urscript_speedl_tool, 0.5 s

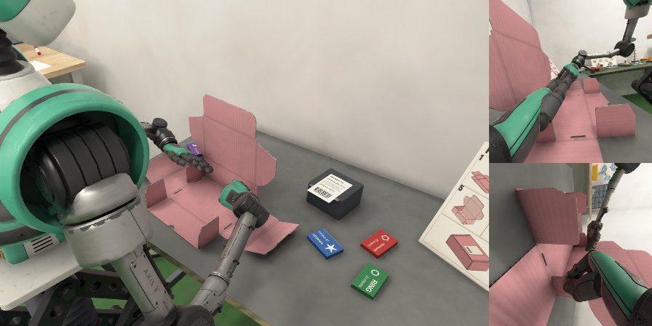R -4 685 793, 36 69 63, -81 -11 58, 0, tips 14 38 124, 21 51 126, 4 52 124, -13 51 122, -28 49 109. L -194 689 903, 11 72 -69, -80 48 37, 29, tips 55 -104 74, 26 -143 97, 4 -153 102, -18 -145 98, -40 -123 85. Base. Camera 1510, 0 56 83, 100 0 0

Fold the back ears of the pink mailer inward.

speedl(in_tool([0.000, 0.000, 0.000, 0.00, 0.00, 0.00]), a=5) # right
rq_move(255) # right
set_thumb([0.000, 0.000, 0.000]) # right
set_index([0.000, 0.000, 0.000]) # right
set_middle([0.000, 0.000, 0.000]) # right
set_ring([0.000, 0.000, 0.000]) # right
set_little([0.000, 0.000, 0.000]) # right
speedl(in_tool([-0.007, 0.005, 0.010, 0.00, 0.00, 0.00]), a=5) # left
rq_move(177) # left
set_thumb([0.000, 0.000, 0.000]) # left
set_index([0.000, 0.000, 0.000]) # left
set_middle([0.000, 0.000, 0.000]) # left
set_ring([0.000, 0.000, 0.000]) # left
set_little([0.000, 0.000, 0.000]) # left
set_base([0.000, 0.000, 0.000])
